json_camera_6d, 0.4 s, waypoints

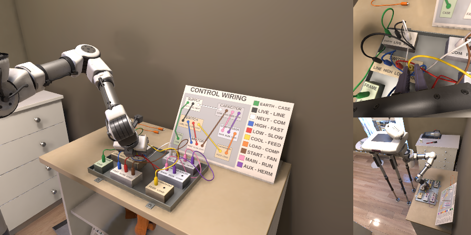R -152 136 940, 7 46 88, 99 6 -11, 12. Base. Camera 560, 1 -92 -39
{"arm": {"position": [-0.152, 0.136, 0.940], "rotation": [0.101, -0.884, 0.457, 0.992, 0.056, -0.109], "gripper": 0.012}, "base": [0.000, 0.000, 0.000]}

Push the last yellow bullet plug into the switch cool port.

{"arm": {"position": [-0.157, 0.136, 0.933], "rotation": [0.095, -0.881, 0.463, 0.993, 0.052, -0.105], "gripper": 0.000}, "base": [0.000, 0.000, 0.000]}
